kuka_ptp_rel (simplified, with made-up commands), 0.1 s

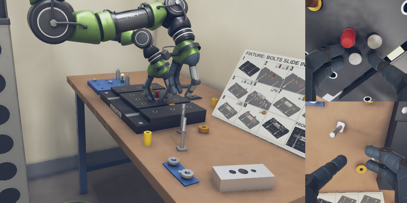R joints 2 -14 116 -39 -92 -106, 381 -299 173, 0 0 -100, -17 99 0, 26, tips 0 -22 146, 12 21 146, -12 21 146. L joints -36 1 83 13 -46 159, 434 -57 67, 0 0 -100, 63 -78 0, 34, tips 0 26 145, 12 -25 146, -12 -24 146. Torso joints 795. Base. Camera -80 -953 413, 46 83 -33, 88 -47 5

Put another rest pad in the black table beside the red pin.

R: GRIP(26.7)
L: PTP_REL {A1 0.00, A2 -0.18, A3 1.12, A4 -0.20, A5 -0.92, A6 0.30}
L: GRIP(33.5)
